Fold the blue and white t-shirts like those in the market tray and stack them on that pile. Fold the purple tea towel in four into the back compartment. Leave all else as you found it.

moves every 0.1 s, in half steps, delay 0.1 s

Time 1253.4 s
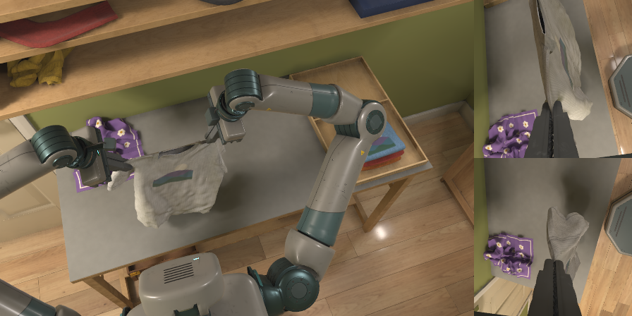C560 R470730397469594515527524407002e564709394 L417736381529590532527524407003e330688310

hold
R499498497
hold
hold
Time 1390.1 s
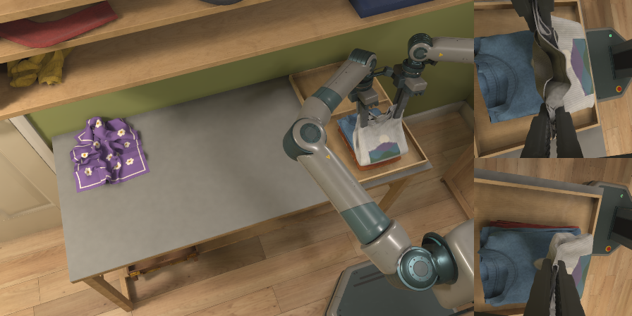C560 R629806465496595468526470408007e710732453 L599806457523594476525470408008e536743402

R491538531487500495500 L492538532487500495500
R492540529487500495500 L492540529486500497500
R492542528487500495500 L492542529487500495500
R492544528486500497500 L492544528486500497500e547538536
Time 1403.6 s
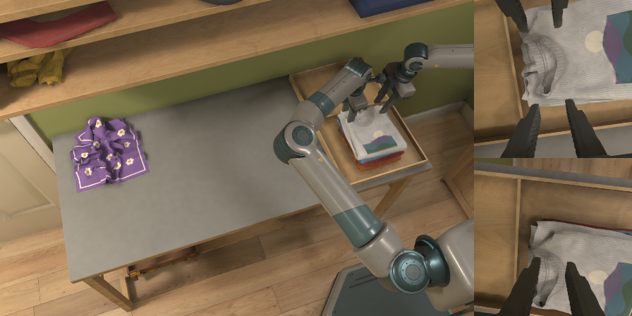C560 R618810477487599502526505404037e704726448 L587810469513599509527505404037e523739395

B500537500
B500542500
B500546500
B500551500
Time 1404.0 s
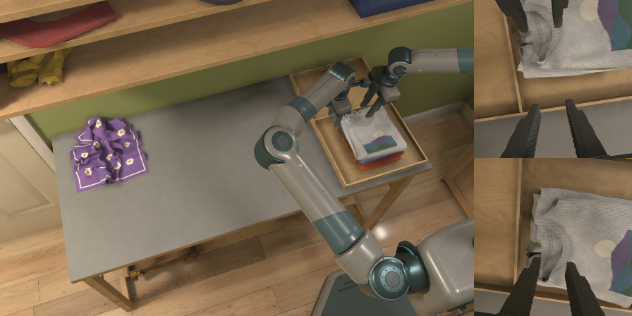C560 R602810473487599502526505404037e688726443 L572810464513599509527505404037e507739391

B500555500
B500559500
B500562501
B500565501
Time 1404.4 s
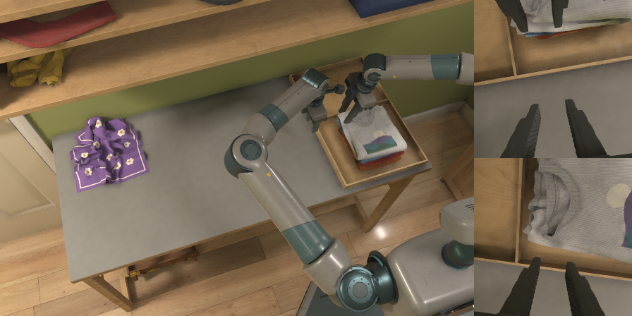C560 R580810466487599502526505404037e665726436 L550810458513599509527505404037e484739384

B500567500
B500570500
B500573500
B500575500
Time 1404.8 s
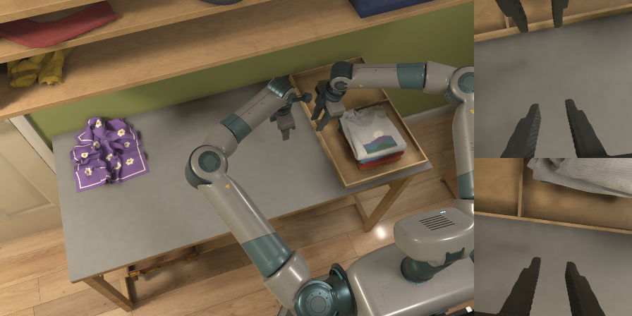C560 R553810458487599502526505404037e637726428 L523810450513599509527505404037e457739376

B500576500
B500578501
B500579500
B500579500
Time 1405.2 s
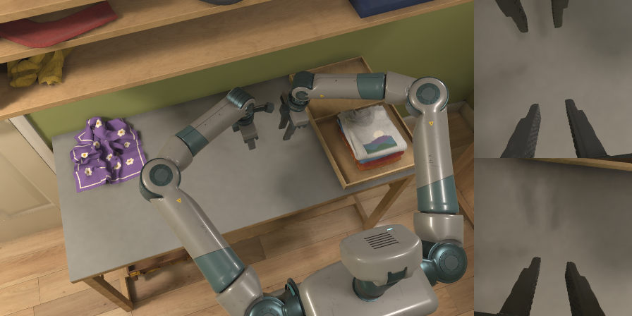C560 R522810449487599502526505404037e606726419 L492810441513599509527505404037e426739366

B500579500
B500579501
B500579500
B500578500
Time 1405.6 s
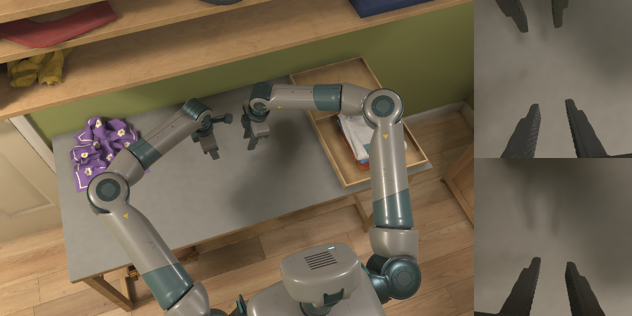C560 R491810440487599502526505404037e575726410 L460810431513599509528505404037e395739357

B500576500
B500575501
B500573500
B500571500
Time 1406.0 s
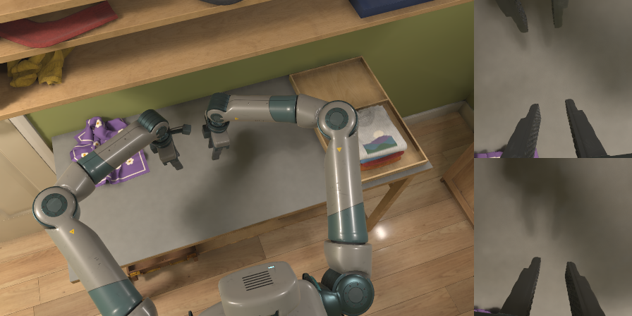C560 R460810431487599502527505404037e545726401 L430810422513599509528505404037e365739348

B500568500
B500565501
B500562500
B500559500
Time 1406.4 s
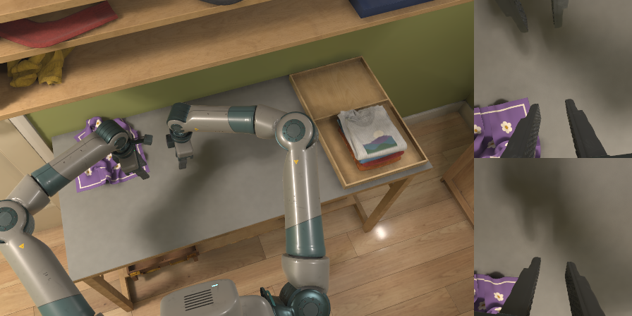C560 R433810423487599502527505404037e519726394 L403810414513599509528505404037e339739340

B501556500
B501551500
B500547500
B500543500
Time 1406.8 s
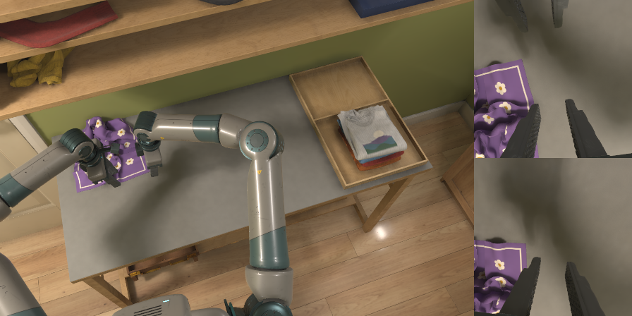C560 R412810417487599502527505404037e498726388 L382811408514599509528505404037e318739334

B500538500
B500533500
B500528501
B500524500
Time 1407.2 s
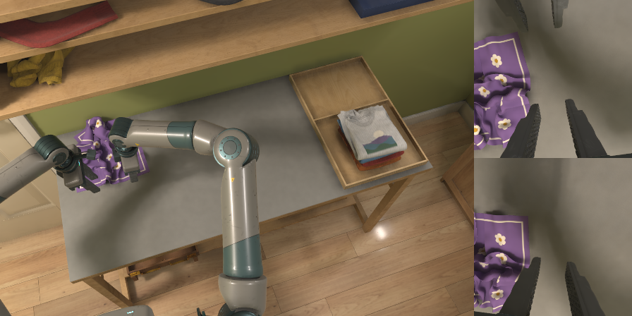C560 R397810412487599502527505404037e484726384 L367810404514599509528505404037e304739330

B500518500
B500513500
B500508500
hold
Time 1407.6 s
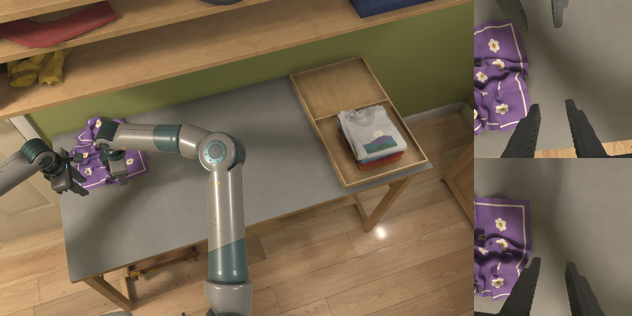C560 R391810411487599502527505404037e479726382 L361810402514599509528505404037e299739329

hold
hold
R509504509 L493504505499500502500
R513512523501500498500 L483512511
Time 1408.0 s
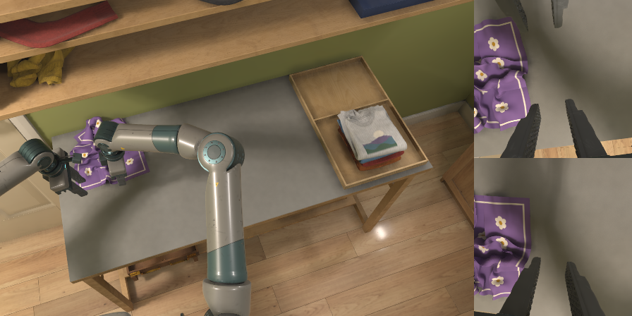C560 R391810410487599502527505404037e478726382 L360810402513599509528505404037e298739329

R523526543500500496500 L470526523497500505500
R529538558501500494500 L461538532498500508500
R533548562501500494500 L458546537497500510500
R533552562501500494500 L458552537497500510500
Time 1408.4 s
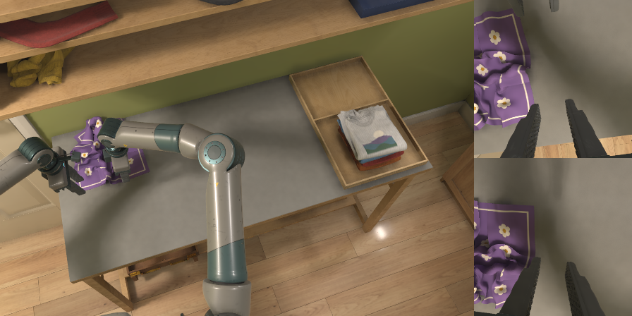C560 R394815417489599502527505404037e478731384 L355815406511599508527505404037e300742331

R531556557501500494500 L462556534497500510500
R526558554504500493500 L463560533497500510497e525532526
R523564548504500493500 L466564530497500510500
R518566543504500493500 L472564528497500510500
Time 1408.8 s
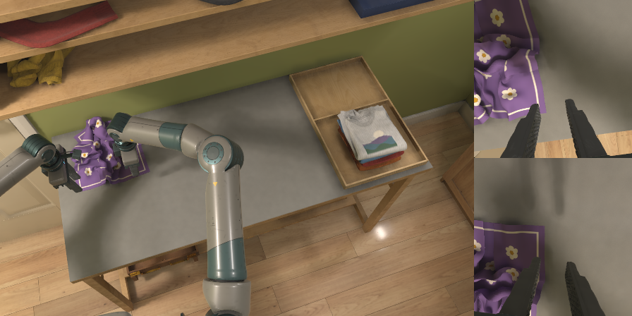C560 R399824427493600502527504404037e477738386 L349824412506600506527504404034e303747335

R517572536502500492500 L476570524500498509500
R513572532504500493500 L481572519500498509500
R509564522503500495500 L485564515
R506550514503500495500e475534505 L488552510499500506500
